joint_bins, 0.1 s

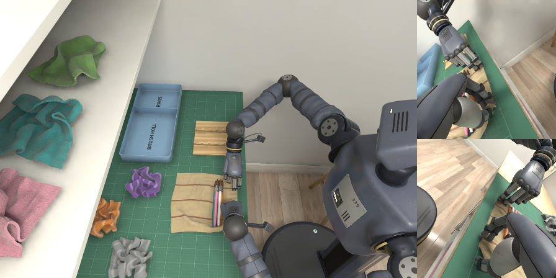R joints 36 77 -49 119 106 -56 -53, 391 -250 796, 1 6 -100, 17 98 6, 37, tips 15 21 124, 24 73 125, 6 73 125, -10 40 66, -21 39 60. L joints 63 19 -72 99 83 -67 -28, 427 -79 811, 0 -3 -100, 17 99 -3, 0, tips 15 -40 124, 24 -56 125, 6 -55 125, -10 -41 64, -21 -39 58. Torso joints 587. Base. Camera 581 355 1840, -8 -62 -78, -99 12 0

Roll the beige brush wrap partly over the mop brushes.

128 127 128 128 127 128 129 69 129 133 126 128 125 127 128 125 127 128 128 126 128 129 127 128 128 128 128 128 128 128 3 128 128 128 128 128 128 128 128 128 128 128 128 128 128 128 128 128 128 128
